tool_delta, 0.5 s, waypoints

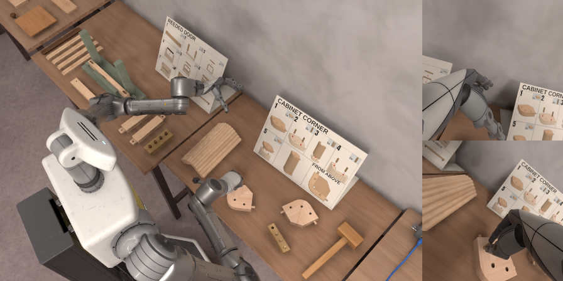R -68 1508 695, 4 100 5, 68 -6 73, 0, tips 17 41 135, 17 63 136, 7 48 74, -11 45 65. L -40 1300 994, 69 64 -34, -44 -1 -90, 104, tips 9 10 133, 25 -112 135, 6 -113 135, -11 -113 131. Camera 1572, -9 85 52, 99 10 0

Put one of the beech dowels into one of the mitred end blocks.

R500500501500500500510t499490500i499510499m500500502r500499503 L500500500m500500500
